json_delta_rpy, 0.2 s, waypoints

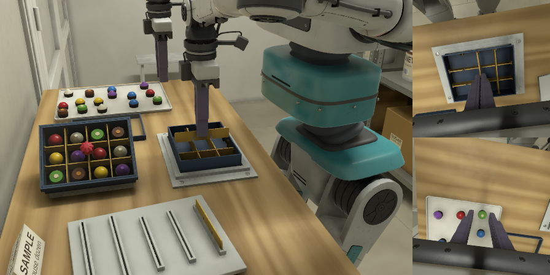R 323 -334 87, 0 0 -100, 14 99 0, 37. L 334 3 64, 0 0 -100, 15 99 0, 1. Base. Camera 647 807 475, -33 -83 -45, -93 37 0

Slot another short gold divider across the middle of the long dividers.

{"right": {"position": {"x": 0.0, "y": 0.2, "z": 0.9}, "rotation": {"roll": 0.3, "pitch": 0.1, "yaw": 0.0}}, "left": {"position": {"x": -0.1, "y": -0.1, "z": -5.0}, "grip": 0.00}, "base": {"forward": -0.1, "left": 0.3, "turn_left": -0.1}}
